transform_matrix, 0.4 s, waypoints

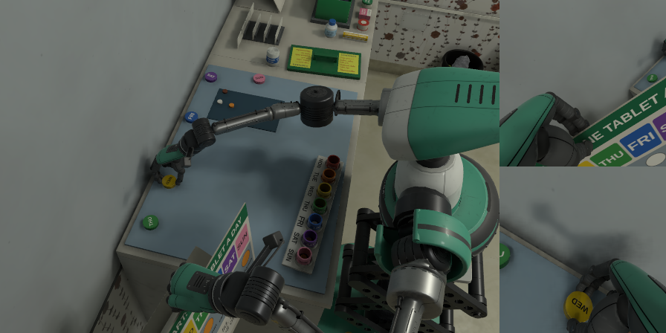R 747 11 24, -1 17 -99, 100 3 0, 37, tips 15 22 124, 24 74 125, 6 74 125, -10 40 62, -21 39 56. L 494 461 365, 14 -3 -99, -97 20 -14, 0, tips 14 -39 124, 23 -53 125, 5 -53 124, -10 -43 56, -22 -42 51. Base. Camera 335 755 1172, 13 -59 -79, -97 -25 2
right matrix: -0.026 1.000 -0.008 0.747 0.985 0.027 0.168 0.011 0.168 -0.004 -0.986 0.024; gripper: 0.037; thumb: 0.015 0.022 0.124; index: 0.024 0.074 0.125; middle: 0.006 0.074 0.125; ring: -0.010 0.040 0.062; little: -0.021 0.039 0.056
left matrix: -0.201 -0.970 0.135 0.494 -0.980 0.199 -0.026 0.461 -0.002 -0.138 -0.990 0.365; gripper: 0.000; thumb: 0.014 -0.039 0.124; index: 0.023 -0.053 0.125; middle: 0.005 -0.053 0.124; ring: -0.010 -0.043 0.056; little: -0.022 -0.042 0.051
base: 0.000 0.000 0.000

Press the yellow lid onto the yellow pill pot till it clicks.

right matrix: -0.052 0.999 -0.014 0.745 0.984 0.054 0.167 0.011 0.168 -0.005 -0.986 0.048; gripper: 0.023; thumb: 0.016 0.032 0.122; index: 0.023 0.067 0.124; middle: 0.006 0.067 0.124; ring: -0.010 0.040 0.058; little: -0.021 0.039 0.053
left matrix: -0.201 -0.970 0.137 0.494 -0.980 0.199 -0.026 0.460 -0.002 -0.139 -0.990 0.366; thumb: 0.014 -0.050 0.120; index: 0.022 -0.047 0.122; middle: 0.005 -0.046 0.121; ring: -0.010 -0.042 0.056; little: -0.021 -0.042 0.051
